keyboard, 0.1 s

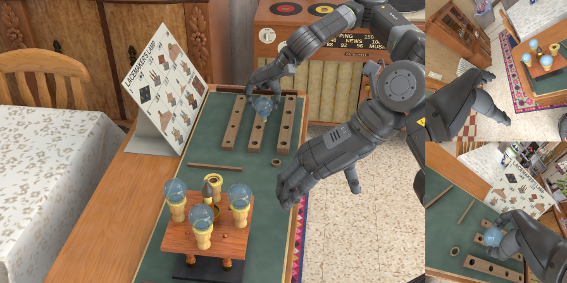R 101 798 1195, 0 100 0, -96 0 29, 47, tips 15 15 124, 24 77 125, 7 76 125, -10 43 56, -22 42 51. L 141 561 581, 0 100 0, 100 0 4, 96, tips 15 12 123, 21 -106 124, 4 -106 125, -13 -107 122, -28 -104 102. Base. Camera 994, -4 61 79, 100 6 0

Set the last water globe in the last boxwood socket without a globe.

R> a10 r6 s21 q1 x15
